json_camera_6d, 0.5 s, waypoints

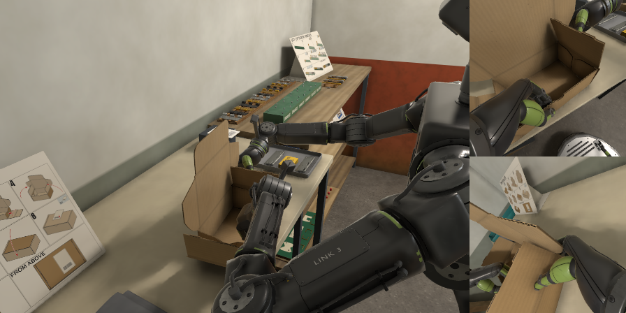R 22 84 1063, 9 71 -70, -94 29 17, 77, tips 15 6 127, 21 96 127, 4 99 126, -13 100 122, -28 97 106. L 80 195 923, 39 70 59, 79 7 -61, 0, tips 18 -40 124, 21 -53 124, 4 -51 123, -12 -47 120, -27 -53 109. Base. Camera 638, -2 -90 -44
{"right": {"position": [0.022, 0.084, 1.063], "rotation": [-0.323, -0.644, -0.693, -0.942, 0.287, 0.173], "gripper": 0.077, "thumb": [0.015, 0.006, 0.127], "index": [0.021, 0.096, 0.127], "middle": [0.004, 0.099, 0.126], "ring": [-0.013, 0.100, 0.122], "little": [-0.028, 0.097, 0.106]}, "left": {"position": [0.080, 0.195, 0.923], "rotation": [0.471, -0.708, 0.526, 0.790, 0.074, -0.608], "gripper": 0.000, "thumb": [0.018, -0.040, 0.124], "index": [0.021, -0.053, 0.124], "middle": [0.004, -0.051, 0.123], "ring": [-0.012, -0.047, 0.120], "little": [-0.027, -0.053, 0.109]}, "base": [0.000, 0.000, 0.000]}

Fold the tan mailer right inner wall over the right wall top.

{"right": {"position": [0.022, 0.085, 1.062], "rotation": [-0.323, -0.643, -0.694, -0.942, 0.285, 0.175], "gripper": 0.081, "thumb": [0.015, 0.002, 0.126], "index": [0.021, 0.096, 0.126], "middle": [0.004, 0.099, 0.126], "ring": [-0.012, 0.099, 0.122], "little": [-0.028, 0.096, 0.106]}, "left": {"position": [0.079, 0.198, 0.925], "rotation": [0.470, -0.706, 0.530, 0.789, 0.067, -0.610], "gripper": 0.000, "thumb": [0.019, -0.074, 0.106], "index": [0.020, -0.039, 0.118], "middle": [0.004, -0.045, 0.121], "ring": [-0.012, -0.047, 0.119], "little": [-0.027, -0.053, 0.109]}, "base": [0.000, 0.000, 0.000]}
